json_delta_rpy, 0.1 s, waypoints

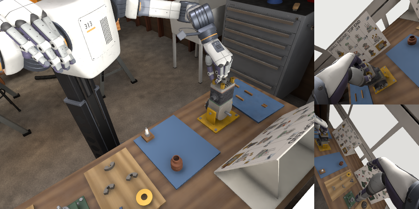R 292 -344 494, 0 0 -100, 100 0 0, 96, tips 15 -12 123, 21 106 124, 4 106 125, -13 107 122, -28 104 102. L 558 60 216, 0 0 -100, -83 55 1, 2, tips 15 -34 124, 16 -59 125, 6 -43 74, -10 -40 66, -21 -39 60. Base. Camera 659 -577 668, -37 65 -67, 91 41 -10

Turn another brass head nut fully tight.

{"right": {"position": {"x": -0.3, "y": 0.5, "z": -0.5}}, "left": {"position": {"x": -0.2, "y": 0.5, "z": 0.5}, "rotation": {"roll": -0.4, "pitch": -0.2, "yaw": -8.6}, "grip": 0.00, "thumb": {"thumb_x": 5.0, "thumb_y": -39.0, "thumb_z": -21.0}, "index": {"index_x": 8.0, "index_y": 36.0, "index_z": -22.0}, "middle": {"middle_x": 0.0, "middle_y": -0.1, "middle_z": -5.2}, "ring": {"ring_x": 0.1, "ring_y": 0.1, "ring_z": -5.3}, "little": {"little_x": 1.0, "little_y": -1.1, "little_z": -5.2}}, "base": {"forward": 0.1, "left": 0.1, "turn_left": 0.0}}
